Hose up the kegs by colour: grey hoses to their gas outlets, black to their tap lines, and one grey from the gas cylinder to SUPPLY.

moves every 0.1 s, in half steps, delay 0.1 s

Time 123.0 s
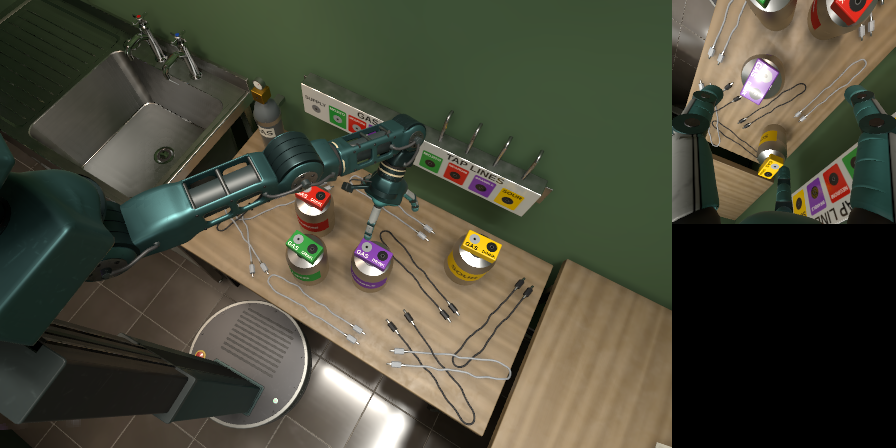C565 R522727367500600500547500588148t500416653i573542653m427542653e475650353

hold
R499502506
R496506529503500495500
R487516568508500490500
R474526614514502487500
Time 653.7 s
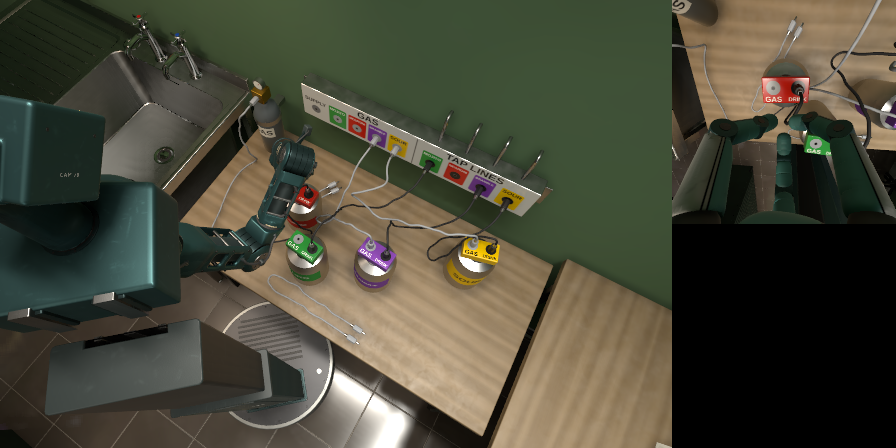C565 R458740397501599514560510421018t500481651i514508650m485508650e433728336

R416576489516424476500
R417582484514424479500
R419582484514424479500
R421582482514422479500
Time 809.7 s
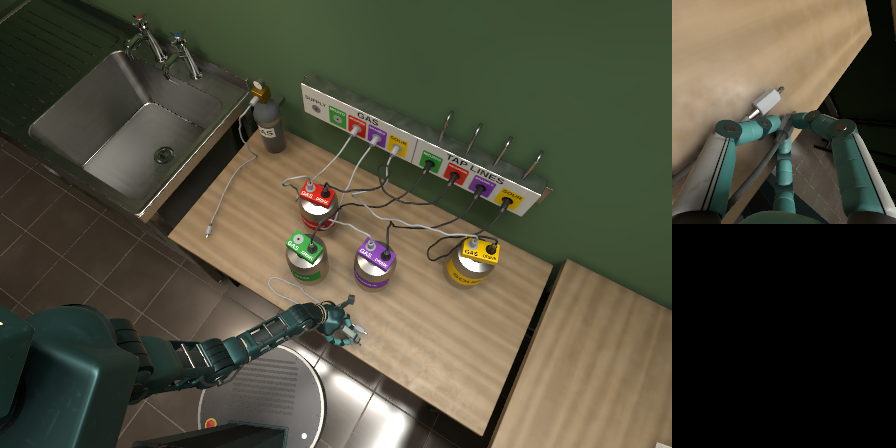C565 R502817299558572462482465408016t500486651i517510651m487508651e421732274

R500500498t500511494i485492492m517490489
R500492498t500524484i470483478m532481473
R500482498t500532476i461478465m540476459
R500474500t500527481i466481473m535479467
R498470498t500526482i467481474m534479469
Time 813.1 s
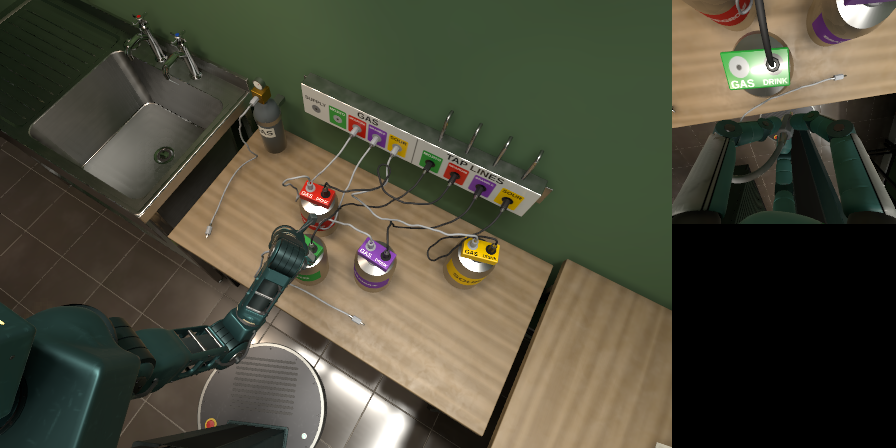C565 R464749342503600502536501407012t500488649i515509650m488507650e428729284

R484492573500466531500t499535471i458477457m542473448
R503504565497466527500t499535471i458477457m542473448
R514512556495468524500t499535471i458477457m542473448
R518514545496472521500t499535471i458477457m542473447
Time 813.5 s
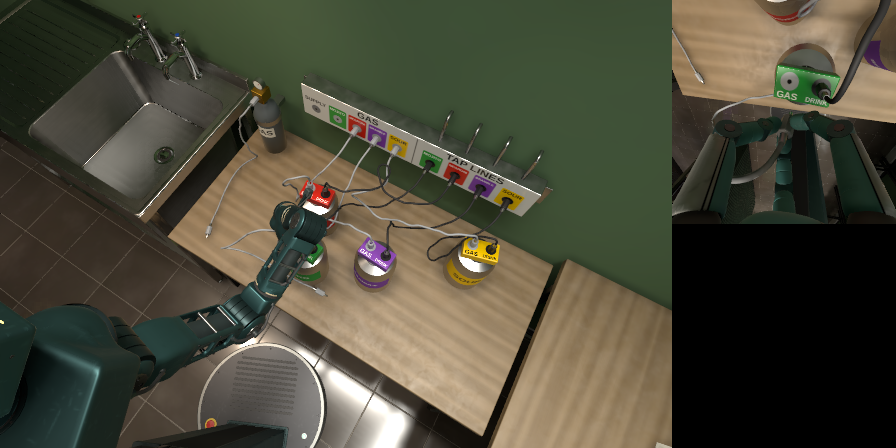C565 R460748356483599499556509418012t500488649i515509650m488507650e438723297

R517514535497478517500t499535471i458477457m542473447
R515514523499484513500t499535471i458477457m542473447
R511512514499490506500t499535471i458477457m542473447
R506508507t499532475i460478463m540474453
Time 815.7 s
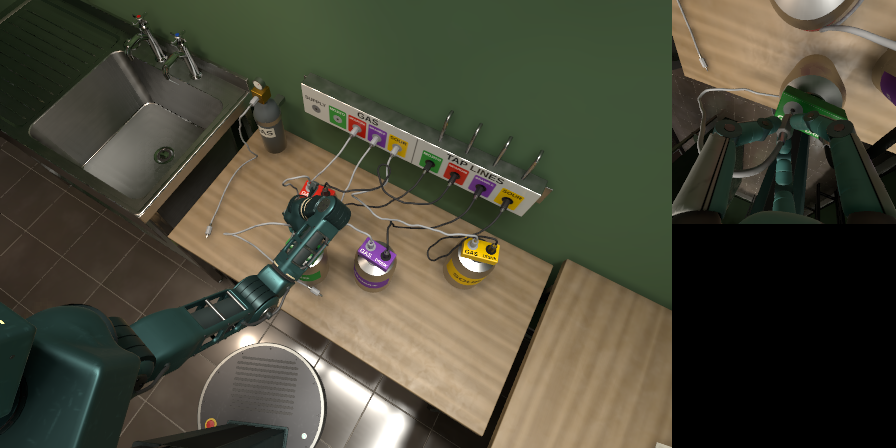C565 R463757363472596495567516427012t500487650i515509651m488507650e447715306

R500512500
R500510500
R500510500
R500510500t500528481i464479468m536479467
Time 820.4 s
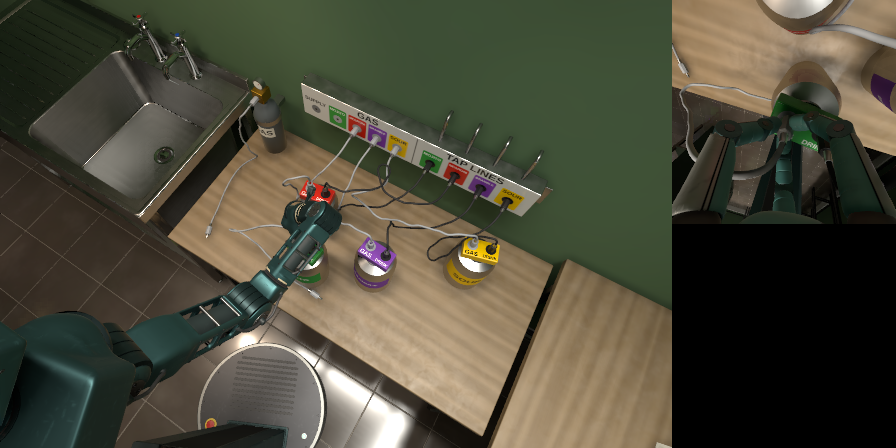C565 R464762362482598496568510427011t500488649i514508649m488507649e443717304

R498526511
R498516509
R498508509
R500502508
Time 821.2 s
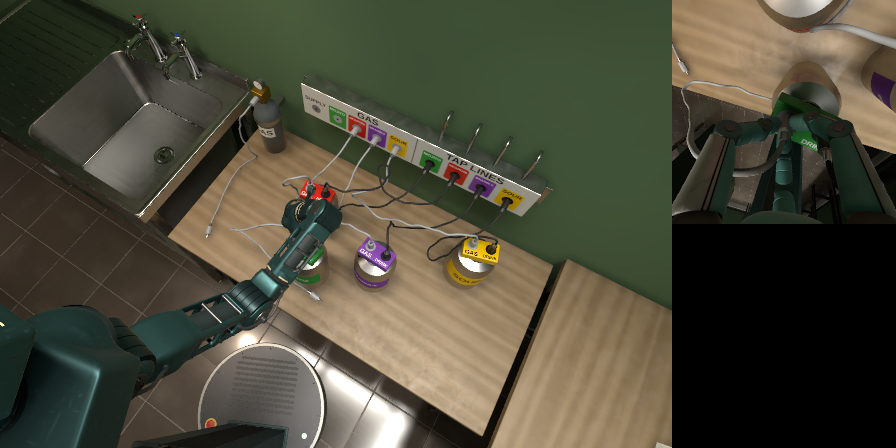C565 R464762362482598495568509427011t500488649i514508649m489507650e443718304

R500494508
hold
hold
hold
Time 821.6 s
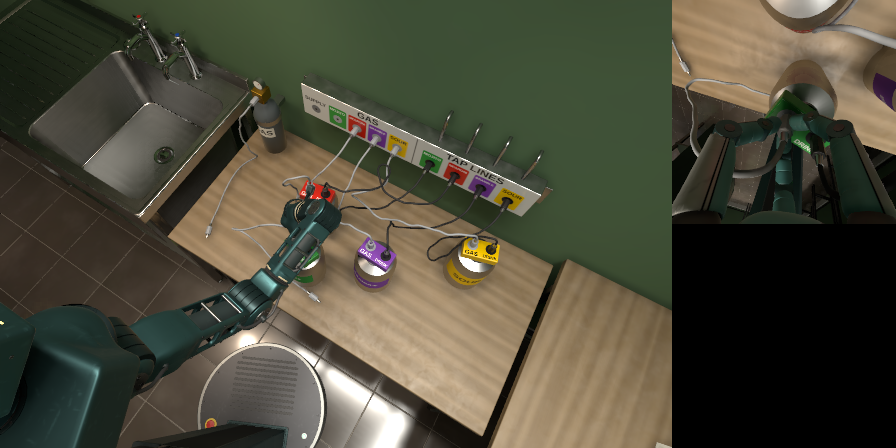C565 R463762363481598495568509427011t500488649i514508650m489507650e443718304

hold
hold
R502498502t500520488i474485482m527485480
R502500502t500501500i499500500m501500500
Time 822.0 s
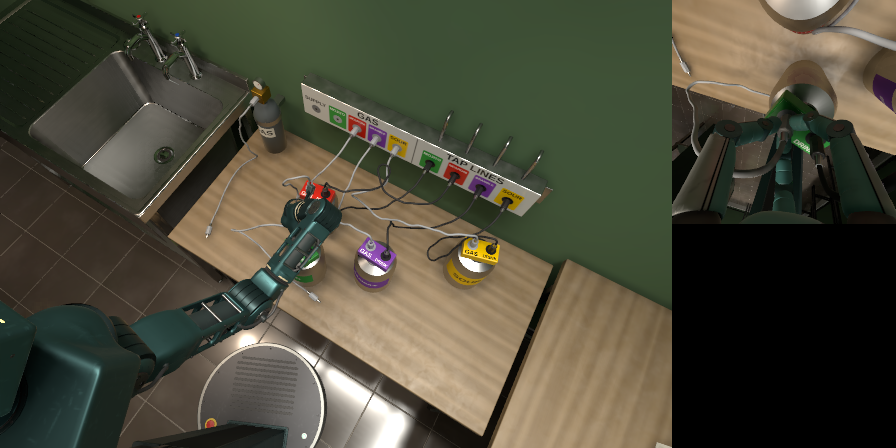C565 R463762363481598495568509427012t500488649i514508650m488507650e443718304

R502502502t500499500i501500500m499500500
R502502502t500499499
Rt500499499i501500499m500500499
R502498502t500499499i501501499m499501499
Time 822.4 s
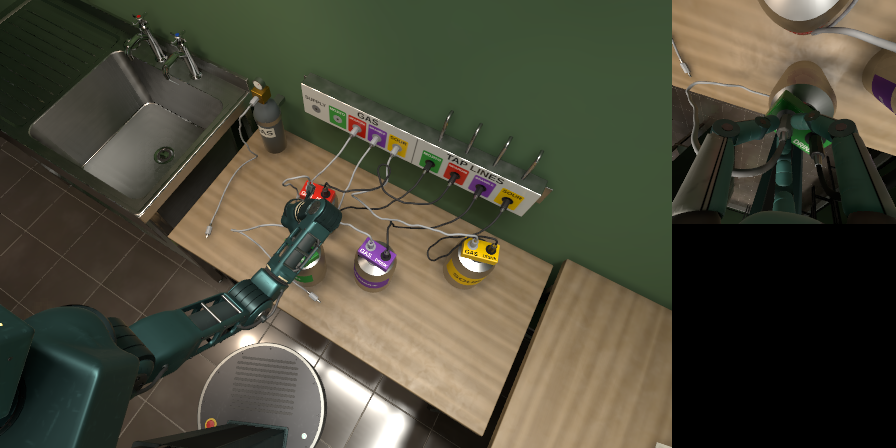C565 R463762363482598495568509427017t500484650i516509650m486508651e443718304

R502488502t500492501i507504501m492505500
R504474501t500488502i508504502m490506501
R504464499t500491502i505503502
R502460500m496502501
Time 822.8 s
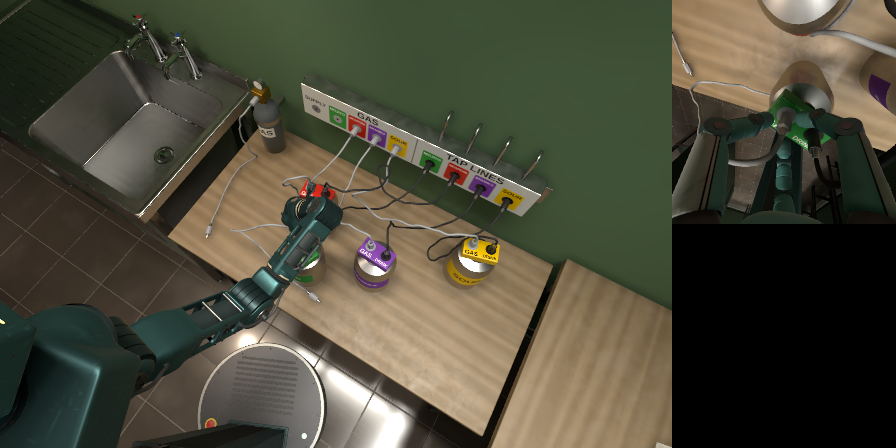C565 R464759364482598496568509427034t500475651i522513651m478513651e444717305

R504450501t500499501
R504442501m500500501
R504442501
R502452500
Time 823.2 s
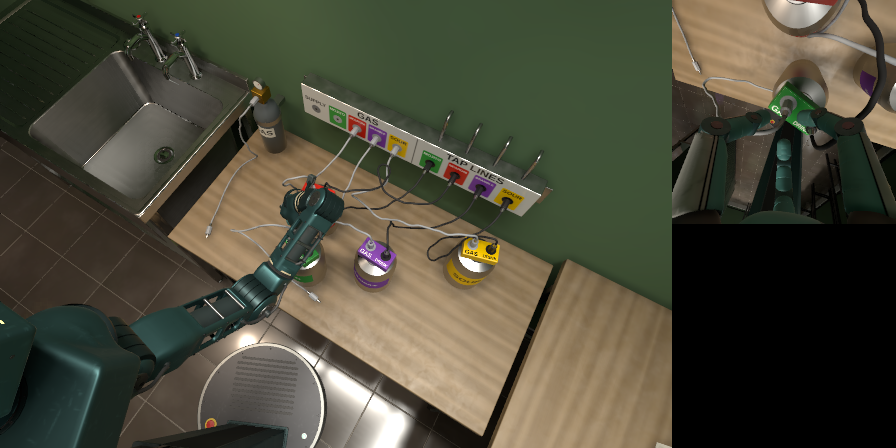C565 R465748364482598496568510427038t500473652i523513652m476514652e446715306

R500472500i501500501
hold
hold
R500500500
R500496500502502500500t500503500i497498500m503498500
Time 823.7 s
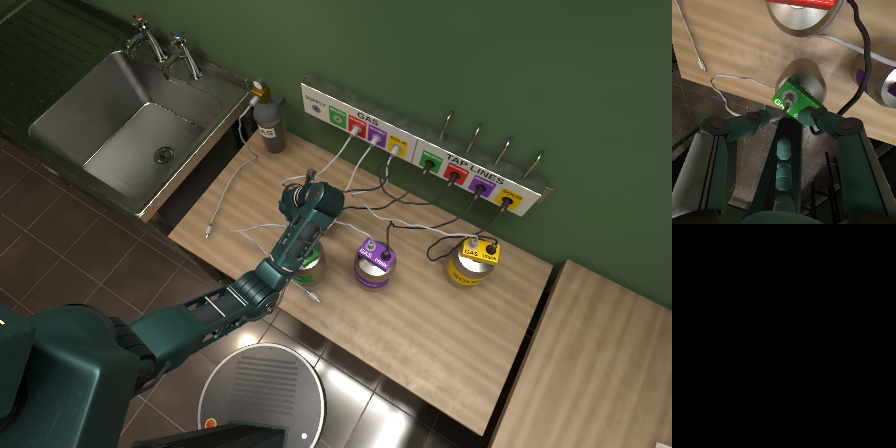C565 R465743364482598496568509427038t500473652i524514653m476514653e447713308

R502480500511504494500t500505500i495497500m505497500
R504460497524506487500t500505500i495497500
R506442480536512478500t500505500i495497500m505497500
R506436458544520477500t500505500i495497500m505497500
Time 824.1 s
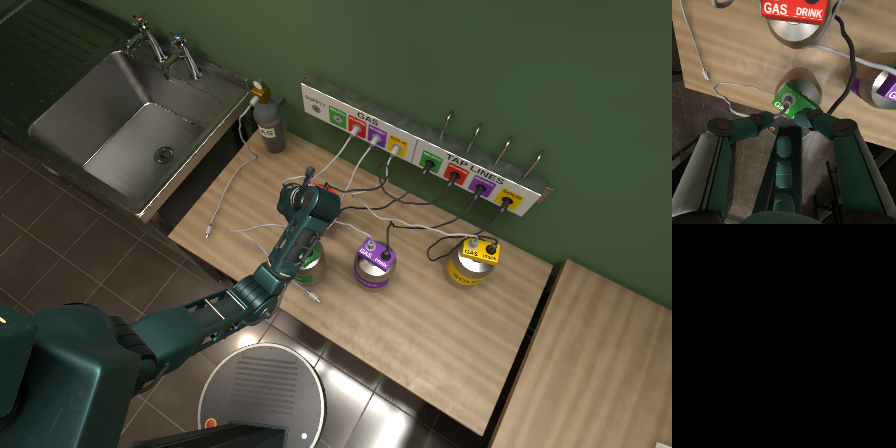C565 R466737364488599507566514426028t500478652i519511653m480511653e446715306

R510454420543532483500t500505500i495497500m505497500
R516484390539544492500t500505500i495497500m505497500
R520514379531554504500t500505500i495497500m505497500
R520536388526558515500t500505500i495497499m505497499
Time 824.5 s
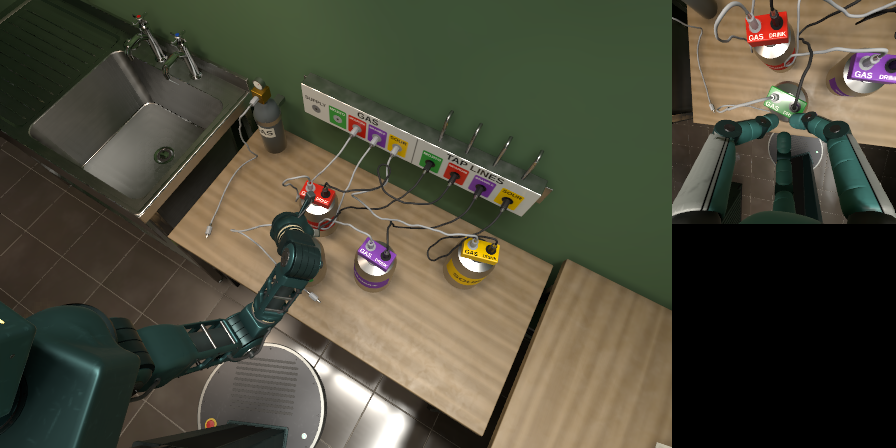C565 R469730348504593537549531418015t500484652i514508653m486508653e438726288

R523564414518558529500t500505500i494497499m505497499
R529590443514556540500t500505500i495497500m505497500
R532610469509550545500t500505500i496498500
R533620481503544544500t500505500i496497500m504498500
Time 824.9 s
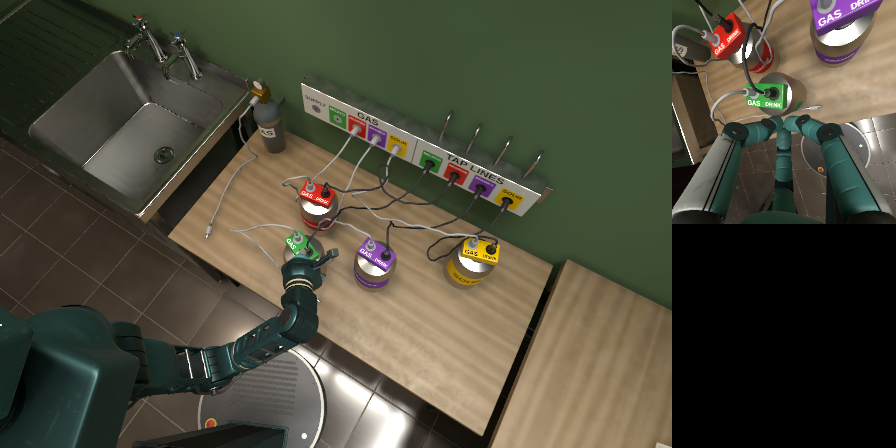C565 R474744332501588548504548412002t500491653i508504653m492505653e421732271

R528626488500540541500t500505497i493496496m506496496
R523628491497536537500t500511494i485492491m514492491
R514626499495532534500t500505498i493496497m506496497
R511620506492528530500
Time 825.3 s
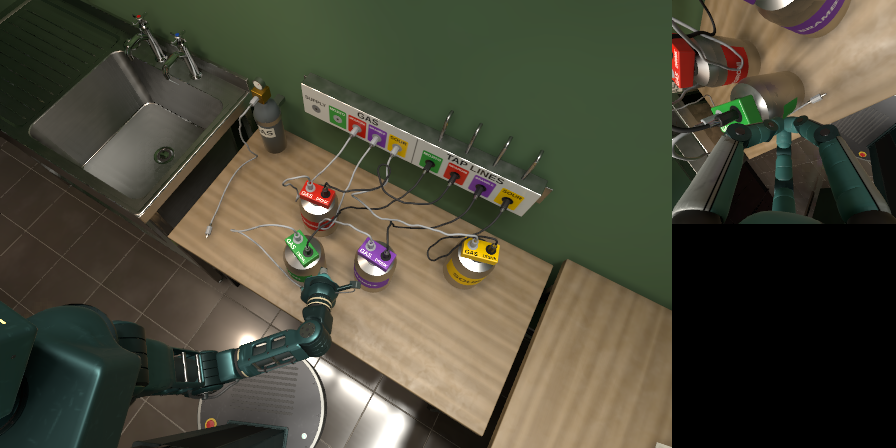C565 R479769330488586549467544416000t500493652i506504653m494504652e417733269

R508612511491522526500t500504498
R507600513490518522500
R502580512491514518500
R502558508492510512500t500505498
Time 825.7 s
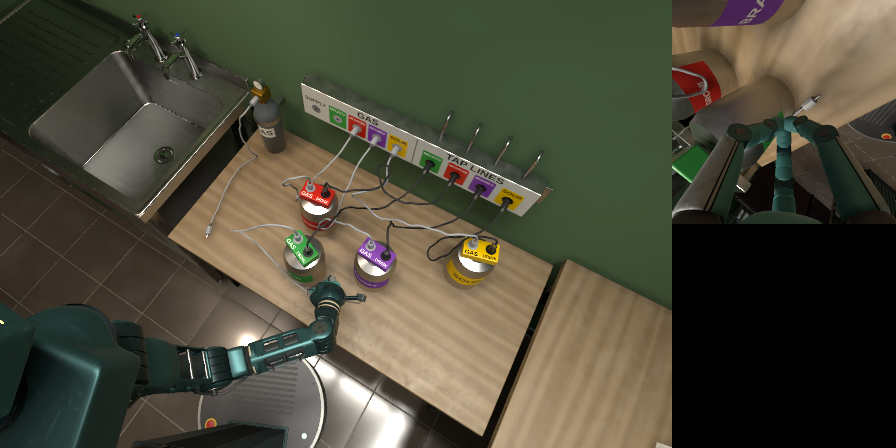C565 R481791332479586546448530420000t500492653i506504654m493504653e421732271

R499536504495506505500
R498520502496504503500
Rt500504498
hold
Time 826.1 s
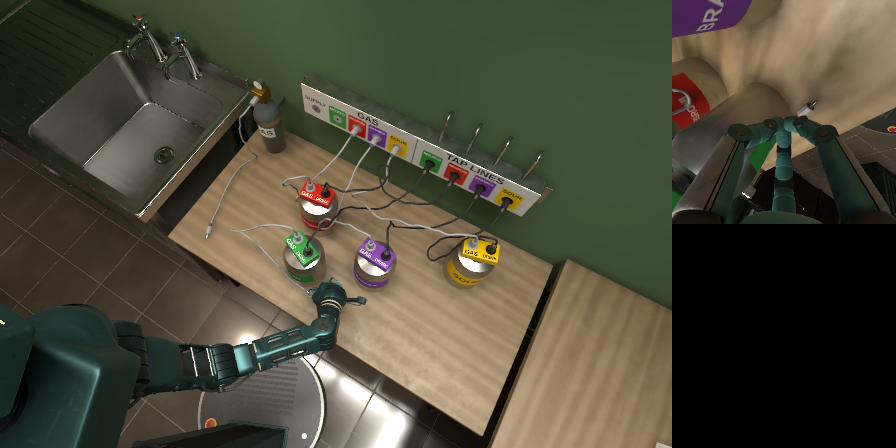C565 R480798333477587544443525422000t500492653i506504654m493504653e425732272

Ri494497496
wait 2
R495522507
R491544514
R490558520
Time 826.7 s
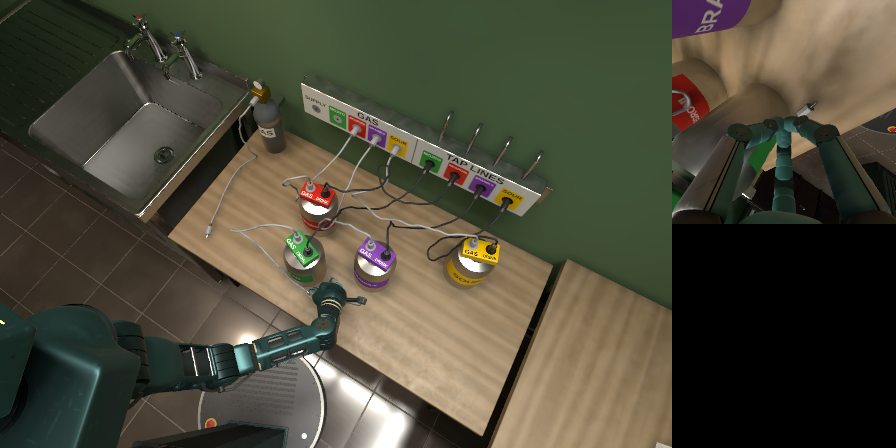C565 R480801333477587544443525422000t500492653i507504653m493504653e426732273

R492560520
R493554516
R492544510
R492532500
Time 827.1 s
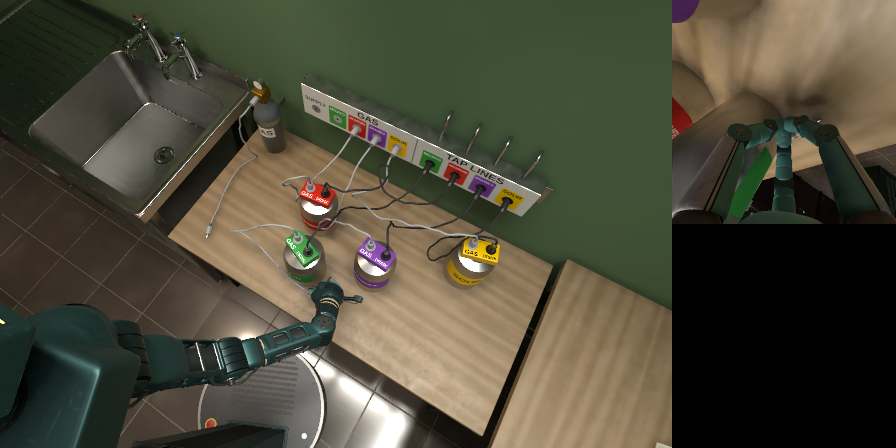C565 R478812337477587544443525422000t500492653i507504653m493504653e430730276

R488526490
R484514481m505497497
R481506475
R480500471
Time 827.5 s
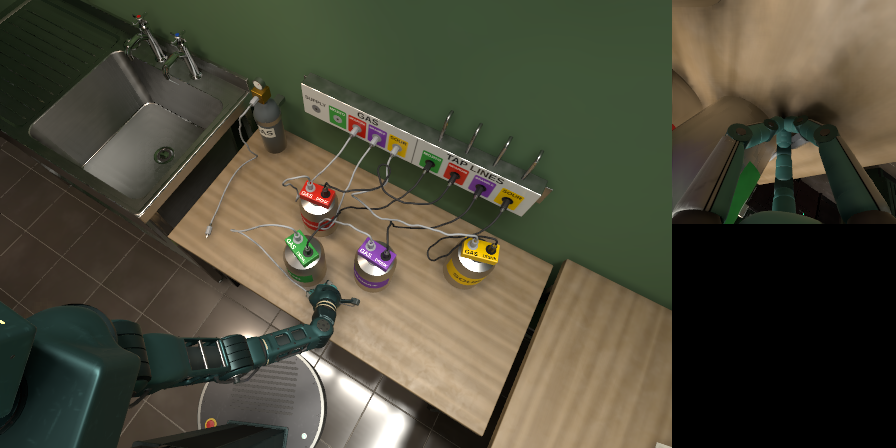C565 R476817335477587544443525422000t500492653i507504653m493504653e432730276

R479500470
R477500470i495497497
R478500472
R476500472
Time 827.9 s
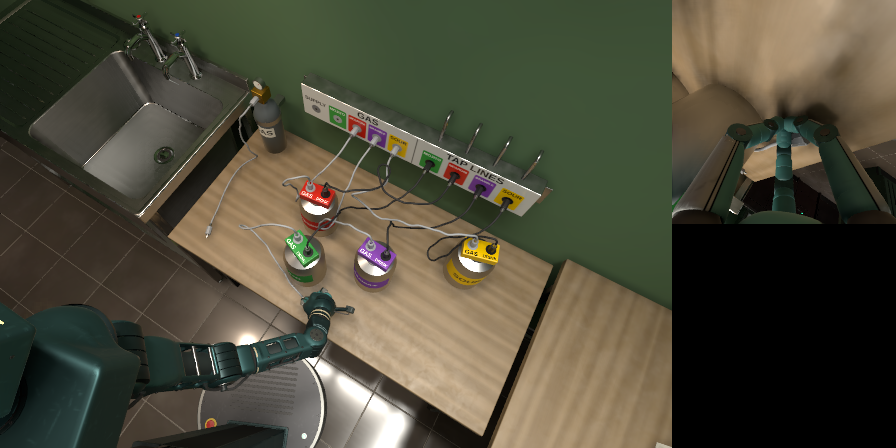C565 R472817329477587544443525422000t500492653i507504653m493504653e425732272

R476500474
R479498476t500503498
R482494481
R494478491
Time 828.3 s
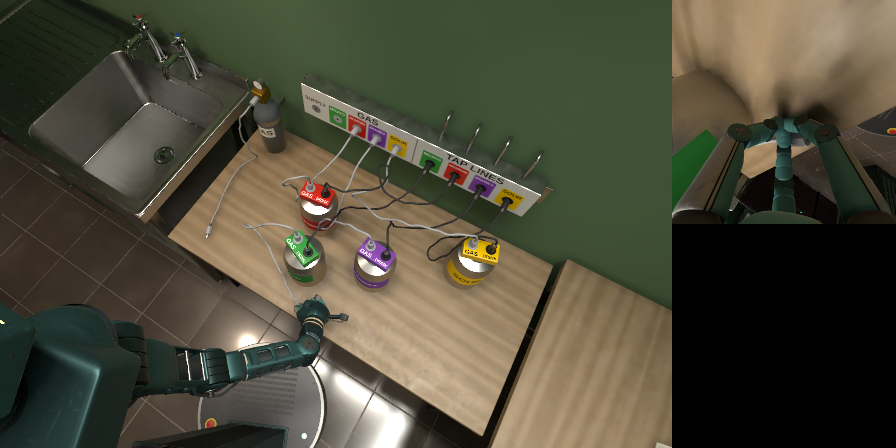C565 R467817323477587544443525422000t500492653i507504653m493504653e417733269

R508460500
R515448503
R515444501
R512448500t500504498
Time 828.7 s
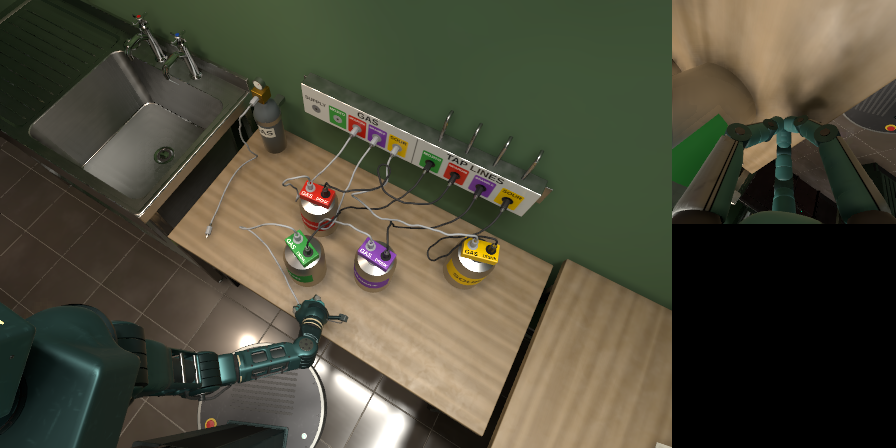C565 R468808323477587544443525422000t500492653i507504653m493504653e414733268

R510454498
R506468499
R504482501
R502494502
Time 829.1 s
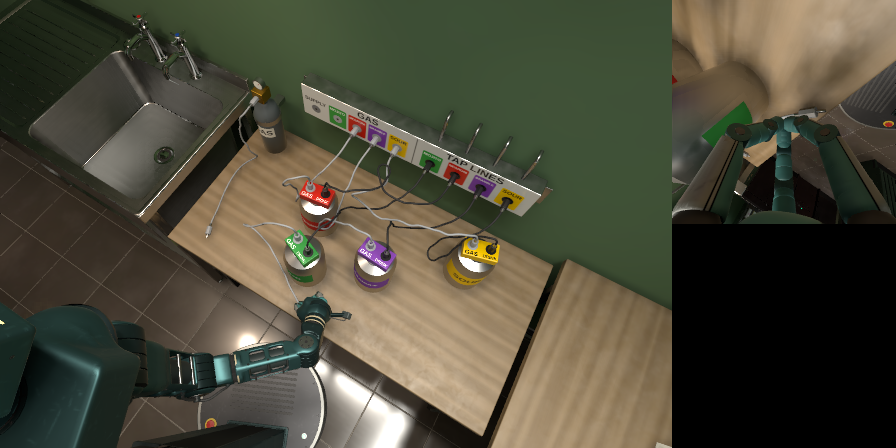C565 R470801323477587544443525422000t500492653i507504653m493504653e413733268

hold
hold
hold
hold
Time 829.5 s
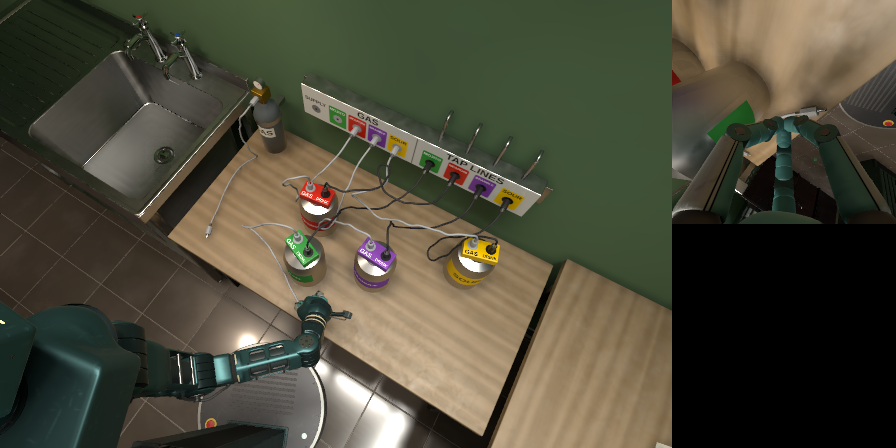C565 R470800323477587544443525422000t500492653i507504653m493504653e413733268

R497506517509510502500
R493516534515524505500
R487524546520534508500
R486526550522536508500
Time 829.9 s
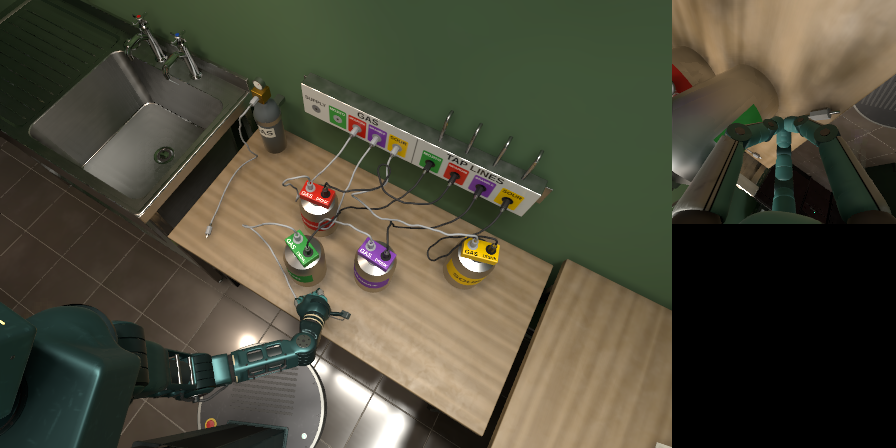C565 R469802329481582555432529433000t500492653i507504653m493504653e411733267

R489522545520530506500
R493516536515522503500
R499508527508514500500
R502504522i495497497
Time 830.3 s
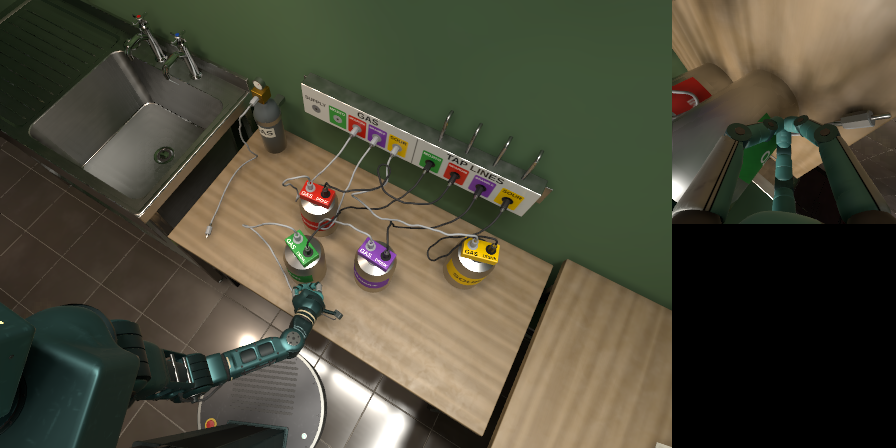C565 R468806337489575566421533448000t500493652i507504653m493504653e410733267

R510500518
R517498521t500518488i475486480m524486480
R521498524t500533474i460477456m539477457
R519498525t500540463i455474438m545474440
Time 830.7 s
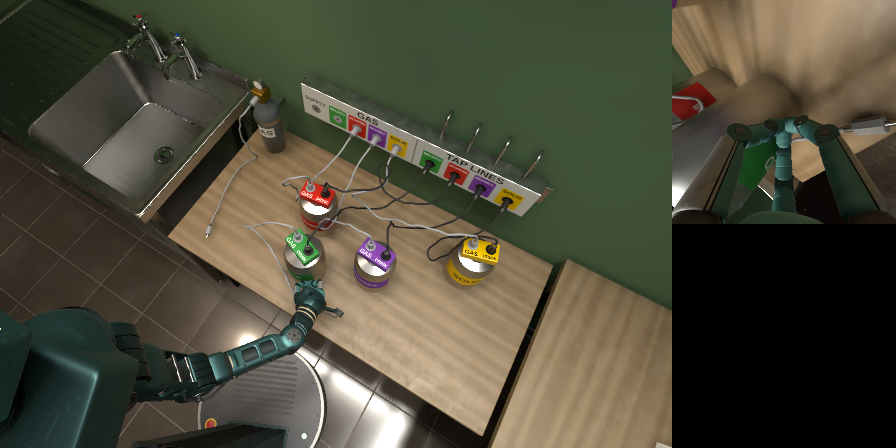C565 R469806339489575566421533449000t500494651i506503652m494503652e411733268

R521498524t500539464i455474439
R521496520i455474440m544475442
R517494505
R515490485m544474442
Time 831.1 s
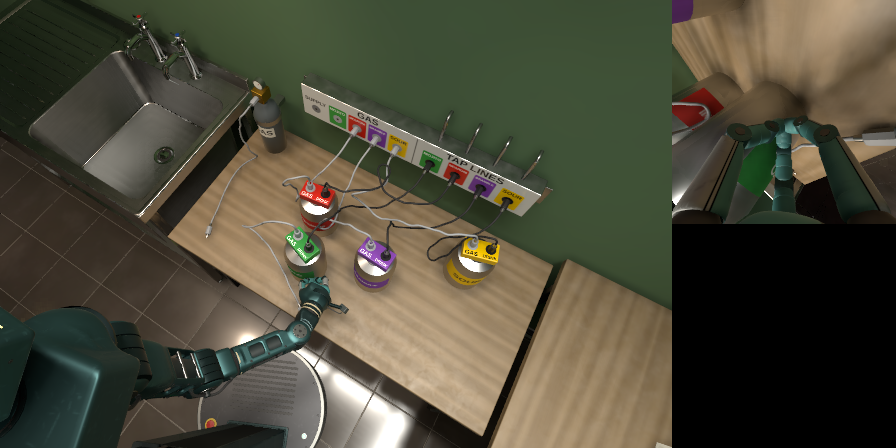C565 R473805341489574566421534449000t500495651i505503652m495503651e416733270

R514486467
R510480457
R510476457
R508478462
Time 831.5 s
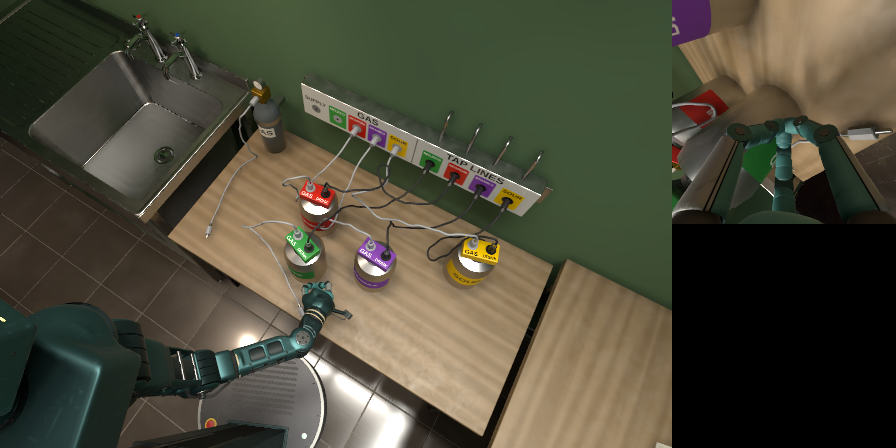C565 R476802334489574566421534449000t500495651i505503652m495503651e413733268

R505484474
R503490485t500535470i458476449m541476451
Rt500531475i462478458m537478460
Rt500525481i467481468m532481469
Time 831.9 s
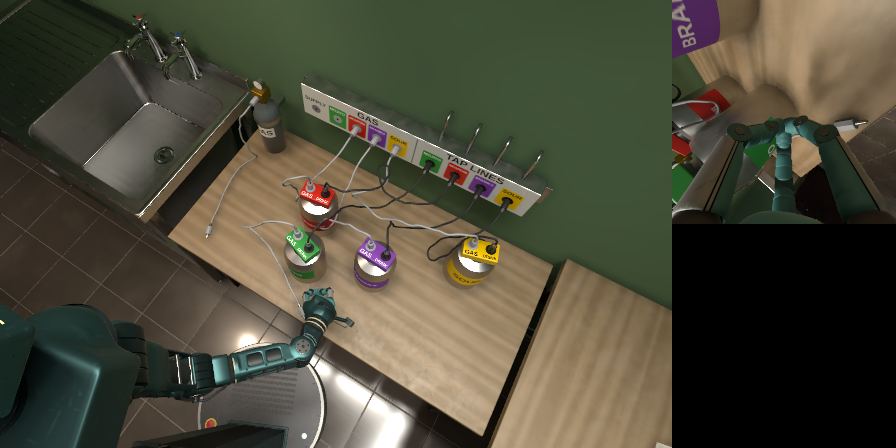C565 R477799330489574566421534449000t500495651i505503652m495503651e412733267

R500500500t500520486i473484476m526485477
Rt500514490i480488484m519489485
Rt500508495i488493491m512493492
Rt500501498i496498497m503498498
Rt500499499i498499498m501499499
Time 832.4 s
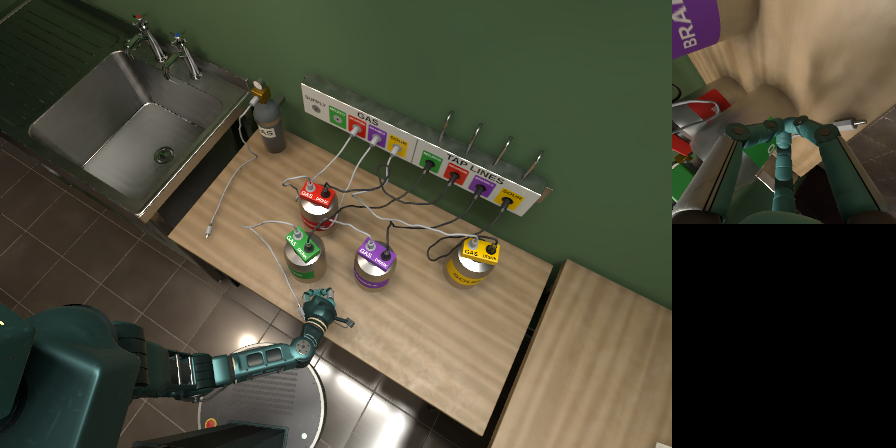C565 R477799330489574566421534449000t500493651i506503652m494503651e412733267

Ri498499499
R501500496t500491501i509505501m491505501
R510502480493500495500t500486501i513508501m487508501
R520502459483502487500t500486501i513508501m487508501
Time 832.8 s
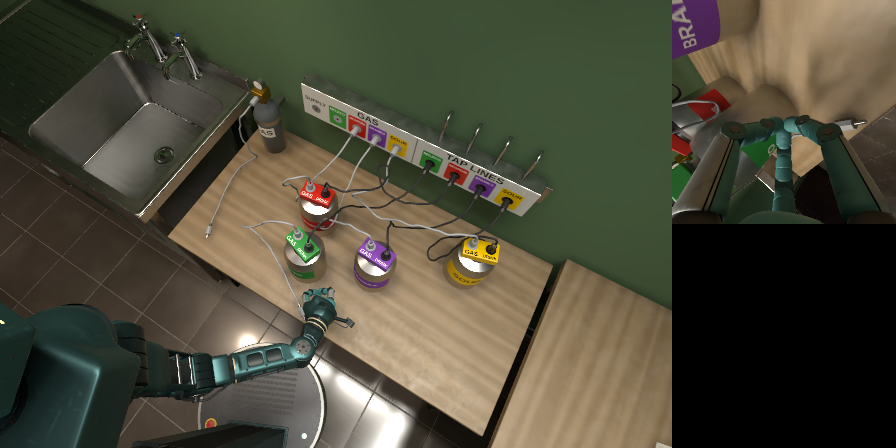C565 R477799330489574566421534449003t500489651i508505652m492505652e412733267

R531502434471504479500t500493501
R537500413464504475500i503502500m497502500
R538496398460506476500
R533496391457508478500t500501500i499499500m501499500
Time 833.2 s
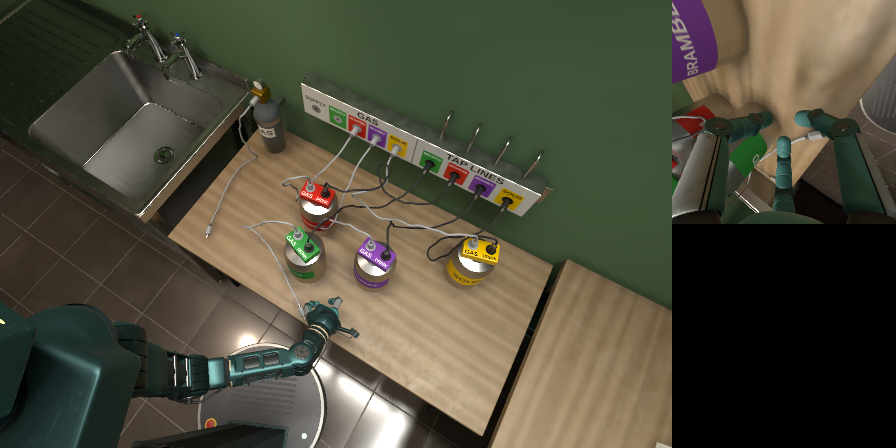C565 R484800314503587549425534444031t500476652i521512653m479512653e407733267

R524498387455508481500
R515504385454510485500t500501500
R503508385455510491500t500501500
R491512386456510497500
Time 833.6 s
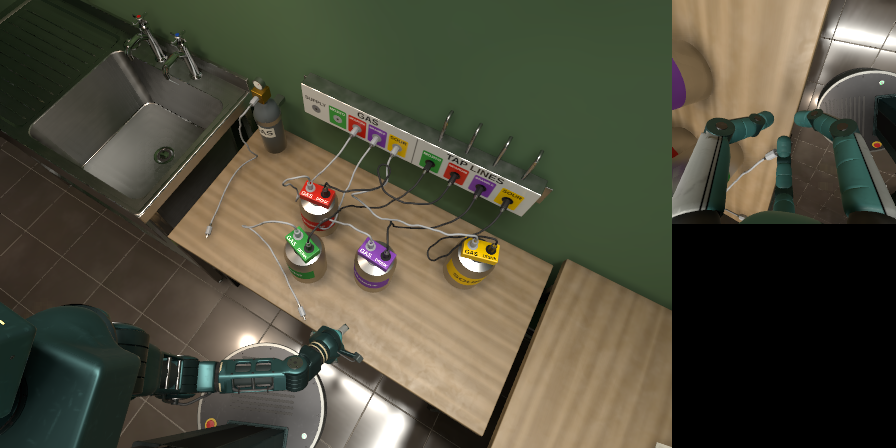C565 R489800290517597520425526439029t500477652i520511653m480511653e401733267

R477516386458510503500t500501500i499499499m501499500
R465518389458512507500
R455520393459512508500
R448520396460510512500
